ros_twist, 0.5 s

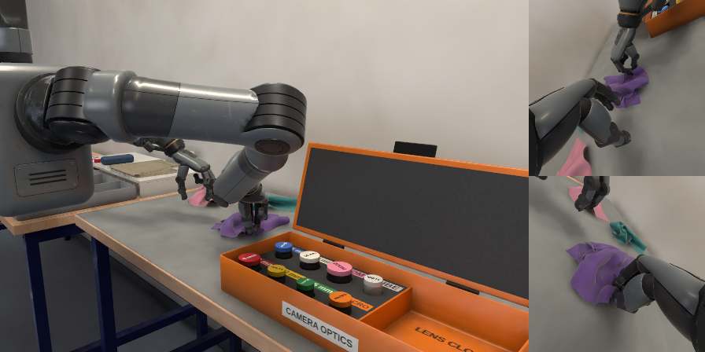R 545 -80 18, 5 3 -100, 85 53 6, 0, tips 17 42 121, 24 55 124, 6 51 122, -14 43 57. L 504 111 85, 2 -1 -100, -63 78 -2, 55, tips 17 -11 124, 27 -82 125, 6 -83 124, -13 -40 67. Camera -159 -885 397, 67 71 -21, 73 -68 0

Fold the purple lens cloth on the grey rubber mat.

right_twist: {linear: {x: -0.013, y: -0.052, z: 0.011}, angular: {x: -0.03, y: 0.05, z: 0.00}}
right_gripper: {position: 0.000}
right_thumb: {thumb_x: 0.000, thumb_y: 0.000, thumb_z: 0.000}
right_index: {index_x: 0.000, index_y: 0.000, index_z: 0.000}
right_middle: {middle_x: 0.000, middle_y: 0.000, middle_z: 0.000}
right_ring: {ring_x: 0.000, ring_y: 0.000, ring_z: 0.000}
left_twist: {linear: {x: 0.000, y: 0.000, z: 0.000}, angular: {x: 0.00, y: 0.00, z: 0.00}}
left_gripper: {position: 0.055}
left_thumb: {thumb_x: 0.000, thumb_y: 0.000, thumb_z: 0.000}
left_index: {index_x: 0.000, index_y: 0.000, index_z: 0.000}
left_middle: {middle_x: 0.000, middle_y: 0.000, middle_z: 0.000}
left_ring: {ring_x: 0.000, ring_y: 0.000, ring_z: 0.000}
